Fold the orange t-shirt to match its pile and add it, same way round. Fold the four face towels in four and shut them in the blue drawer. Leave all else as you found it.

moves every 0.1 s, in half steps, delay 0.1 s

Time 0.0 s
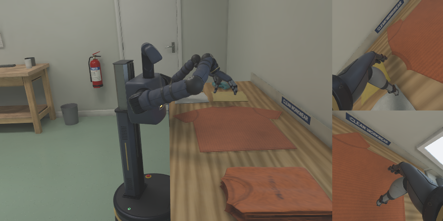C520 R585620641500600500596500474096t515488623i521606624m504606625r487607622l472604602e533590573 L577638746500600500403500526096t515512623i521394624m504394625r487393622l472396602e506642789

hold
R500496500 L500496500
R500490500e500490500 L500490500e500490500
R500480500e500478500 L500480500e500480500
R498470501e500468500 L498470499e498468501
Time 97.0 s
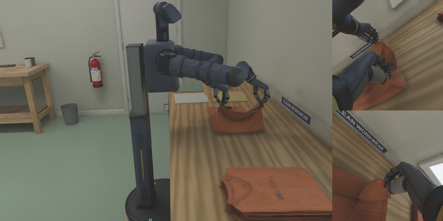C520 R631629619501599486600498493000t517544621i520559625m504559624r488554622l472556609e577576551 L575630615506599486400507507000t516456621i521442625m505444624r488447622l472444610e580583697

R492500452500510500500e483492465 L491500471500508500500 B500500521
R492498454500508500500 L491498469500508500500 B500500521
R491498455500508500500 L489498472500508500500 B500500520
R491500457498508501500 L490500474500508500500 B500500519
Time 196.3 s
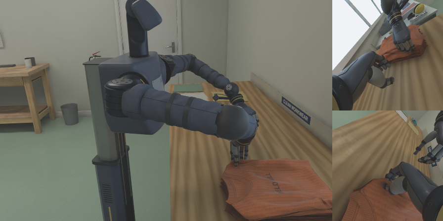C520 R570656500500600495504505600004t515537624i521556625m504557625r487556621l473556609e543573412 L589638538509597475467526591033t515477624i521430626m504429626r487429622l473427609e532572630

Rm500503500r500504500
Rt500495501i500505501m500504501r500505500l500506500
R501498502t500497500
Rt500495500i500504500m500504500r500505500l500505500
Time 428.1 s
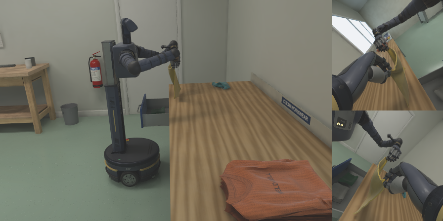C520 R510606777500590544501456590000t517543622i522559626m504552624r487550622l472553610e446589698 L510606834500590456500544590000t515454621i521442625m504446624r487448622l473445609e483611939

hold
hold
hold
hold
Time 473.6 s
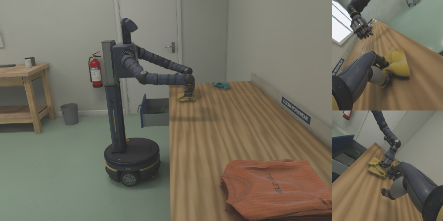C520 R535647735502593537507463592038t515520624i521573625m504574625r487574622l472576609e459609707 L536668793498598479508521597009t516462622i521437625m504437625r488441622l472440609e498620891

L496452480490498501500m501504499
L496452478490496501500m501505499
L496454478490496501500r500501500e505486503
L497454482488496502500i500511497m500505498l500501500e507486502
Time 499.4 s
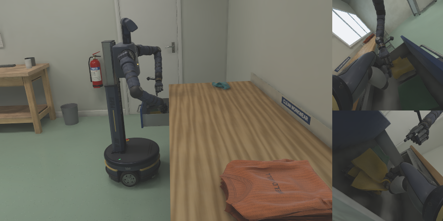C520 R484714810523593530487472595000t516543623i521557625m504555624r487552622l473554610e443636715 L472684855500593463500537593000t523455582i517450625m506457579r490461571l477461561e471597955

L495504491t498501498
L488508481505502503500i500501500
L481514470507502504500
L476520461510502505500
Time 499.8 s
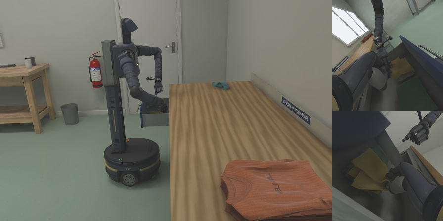C520 R484714810523593530487473595000t516543623i521557625m504555624r487552622l473554610e443636715 L470686852498594466500534594000t521456581i517452625m506456575r490460566l478462560e472599954

L475526458512502507500
L477530459512500507500
L478532461512500507500
L478532463512502507500
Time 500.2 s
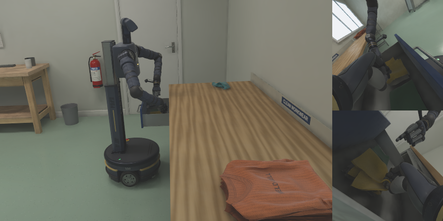C520 R484714810523593530487473595000t516543623i521557625m504555624r487552622l473554610e443636715 L465692843493596474499526597000t521456581i517452625m506456575r490460566l478462560e473612949

L479534467512502505500
L483536470512502505500
L486538473512502507500
L489538476512500507500
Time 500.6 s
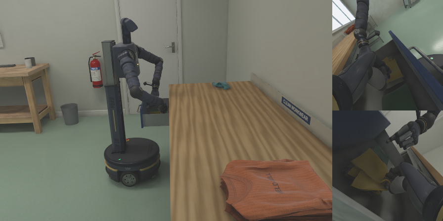C520 R484714810523593530487473595000t516543623i521557625m504555624r487552622l473554610e443636715 L460700836488598484500516599000t521456581i517452625m506456575r490460566l478462560e475622941

L489540478512500507500
L490542482510502505500
L492544488507502504500
L495542489
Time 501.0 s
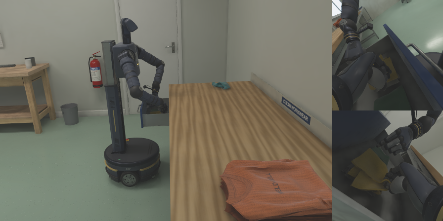C520 R484714810523593530487473595000t516543623i521557625m504555624r487552622l473554610e443636715 L458709832483598492500508600000t521456581i517452625m506456575r490460566l478462560e479629932

L496542493
L496536495
L498524499
L499516498
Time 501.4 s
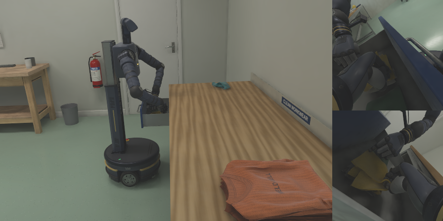C520 R484714810523593530487473595000t516543623i521557625m504555624r487552622l473554610e443636715 L457718831482598493500507600000t521456581i517452625m506456575r490460566l478462560e478633927

L502514499502500499500
Rt500507497m501499500r500501500l500501500 L500512500
R499500502t499501499i499497499m500501500r500504500l499504500 L501510502
R499502504t499492501i499503500m500506501r500508500l499508500 L498508501
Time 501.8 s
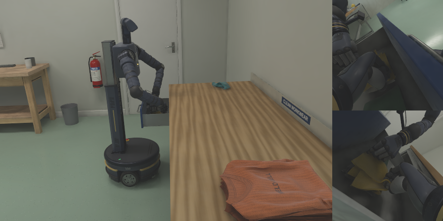C520 R484714810523593530487473595000t516542623i521557625m504555624r487552622l473554610e443636715 L457720831482598494500506600000t521456581i517452625m506456575r490460566l478462560e478635925

R500502506t499489502i500505501m500508501r500508500l500506499 L498506501
Rt499486502i500508501m500509501r500509500l500508500 L500504500
R499500504t500491501r500507500l500507500
R499502504t500494500i500505500m500505500r500507500l500508500
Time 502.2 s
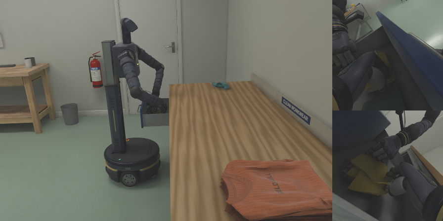C520 R484714811523593530487472595018t515530625i521563625m504563625r487562622l472563609e443636715 L457722831482598494500506600000t521456581i517452624m506456575r490460566l478462560e478635925

R499502504
R499502504t500496500i500504500m500504500r500504500l500505500 Li500499500
Rt500497500r500503500
R500500500
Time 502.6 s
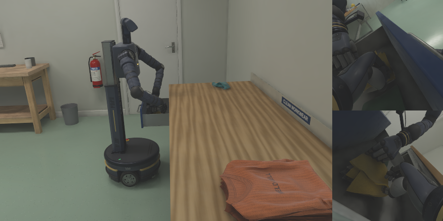C520 R484714812523592530487472595027t515526624i521568625m504568625r487568622l472570609e444637716 L457722831482598494500506600000t521456580i517453624m506456575r490460566l478462560e478635925

R500500494
R500500485
R497498478
R498496473t500499500i500501500m500501500r500501500l500501500 Li499497501
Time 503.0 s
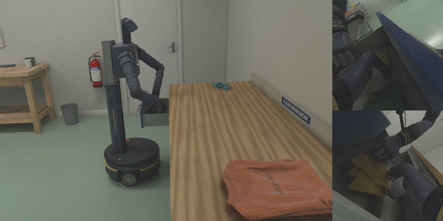C520 R484714810523593530487473595030t515524624i521569625m504569625r487570622l472571609e443636715 L457722831482598494500506600000t521456580i518454624m506456575r490460566l478462560e478635925

R501494477499502502500 Li499496501
R499488482498508507500
R496476487497514511500 Li499496501
R495476489498516515500
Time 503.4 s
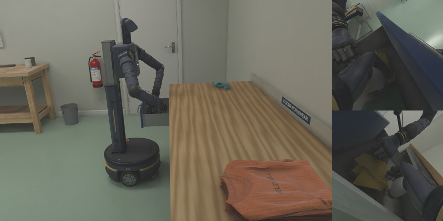C520 R483712805521594528492473596031t515524624i521570626m504570625r487571622l472572609e441633712 L457722831482598494500506600000t521456580i517454624m506456575r490460566l478462560e478635925

R493484492499518517500 Li499495502
R491494490499518517500
R491498492501518518500
R489500493501518518500
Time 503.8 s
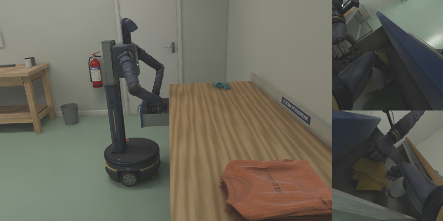C520 R481709803513596525508474596031t515524624i521570626m504570625r487571622l472572609e442629709 L457722831482598494500506600000t521456580i517450625m506456575r490460566l478462560e478635925

R486500494501516518500 Li500499500
R486500494503516516500
R486502496503516516500 Li500501500
R488502495502512512500
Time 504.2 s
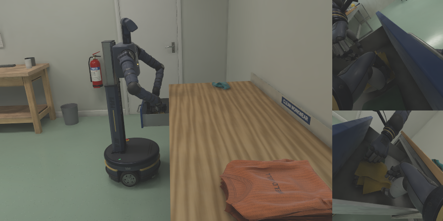C520 R478709801503597525524475594031t515524624i521570626m504570625r487571622l472572609e440627708 L457722831482598494500506600000t521456580i517450625m506456575r490460566l478462560e478635925

R491502497500508508500
R494502500499504504500 Li500501500
Li500502500
hold
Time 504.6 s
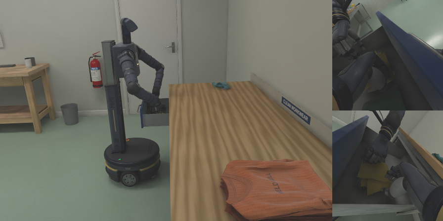C520 R476710801499597525530476592031t515524624i521570626m504570625r487571622l472572609e440627707 L457722831482598494500506600000t521456580i517451625m506456575r490460566l478462560e478635925

hold
hold
R502504499t500501500i500499500m500499500r500499500 Li500502500
R502508499
R503516497502500499500 Li500501500
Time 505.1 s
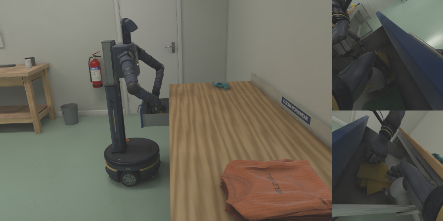C520 R477710801499597525530476592031t515524624i521570626m504570625r487571622l472572609e440627708 L457722831482598494500506600000t521456580i517452624m506456575r490460566l478462560e478635925

R503524497504500499500
R501528498504500499500
R502530499504500499500 Li500499500
R502530499
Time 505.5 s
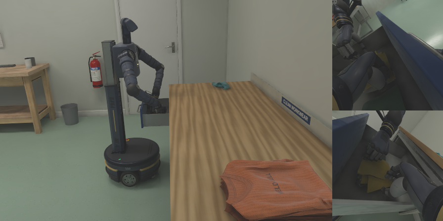C520 R477715800500596527530474592030t515525624i521569625m504569625r487570622l472572609e438631709 L457722831482598494500506600000t521456580i517453624m506456575r490460566l478462560e478635925

R500526500 Li500498501
R499518498 Li500499500
R500512500i500499500r500497500l500497500 Li500499500
R501506502t500505499i500497499m500499500r500494500l500493500
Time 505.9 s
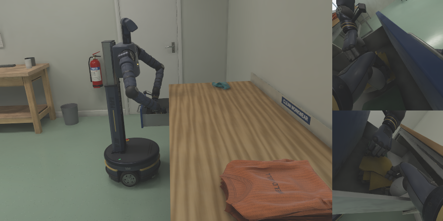C520 R477720800500596529530473592030t515525624i521569626m504569625r487570622l472572609e435635712 L457722831482598494500506600000t521456580i517452624m506456575r490460566l478462560e478635925

Rt500503500i500496500m500497500r500497500l500497500e508498500 Li500502500
R501498504t500504500i500498500m500499500r500496500l500496500
R501498504t501508498i500496499m500498499r500497500l500497500
R501498504t501514496i500492498m500496499r500496500l500496500 Li500499500
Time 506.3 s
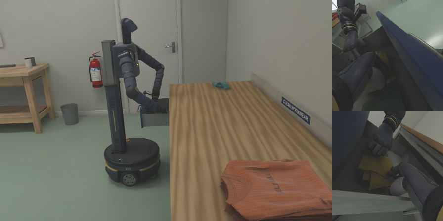C520 R478721801500596528530473592024t515528624i521567625m504567625r487565622l472568609e436635712 L457722831482598494500506600000t521456580i517453624m506456575r490460566l478462560e478635925

R501496504
R501494504
R501494504i500497500m500498500r500498500l500498500 Li500502499
R501494504t500502500i500498500m500498500r500498500 Li500504499
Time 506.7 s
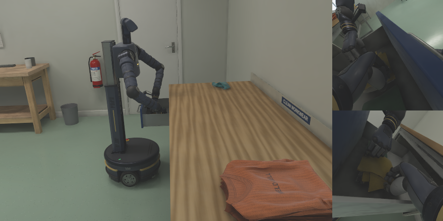C520 R478720802500596528530473592005t516541620i521559624m504563624r487562622l472564609e437635712 L457722831482598494500506600000t521456580i517452624m506456575r490460566l478462560e478635925

R501494504t499493504i500500502m500497501r500497500l500497500 Li501505498
R501494504i500500501m500497501
R501494504t499495503i500499501m500497501r500495500l500494500 Li500501499
R501494504t500502501i500496500m500496500r500495500
